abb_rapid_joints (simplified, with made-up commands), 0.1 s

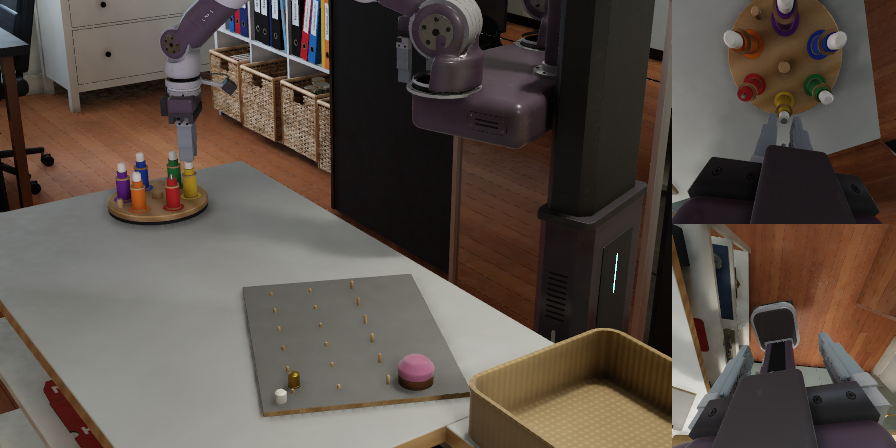R joints -14 5 30 121 0 24 14, 327 -124 217, 0 0 -100, 0 -100 0, 94. L joints 16 58 19 54 0 48 20, 566 332 113, 0 0 -100, 58 -82 0, 21. Torso joints 803. Base. Camera -882 1661 789, 58 -71 -39, -78 -62 -1
T_ROB_R: MoveAbsJ [-13.8,4.9,30.0,121.3,-0.1,23.8,13.8], v10, fine, tool0;
T_ROB_R: g_MoveTo 94.0;
T_ROB_L: MoveAbsJ [15.7,58.3,18.9,54.2,-0.3,48.2,19.8], v10, fine, tool0;
T_ROB_L: g_MoveTo 21.1;
Set_torso [802.9];
Set_base [0.0,0.0,0.0];

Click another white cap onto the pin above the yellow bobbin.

T_ROB_L: MoveAbsJ [15.8,59.1,19.0,53.9,-0.3,47.7,19.7], v40, fine, tool0;
Set_base [-0.1,0.0,0.0];
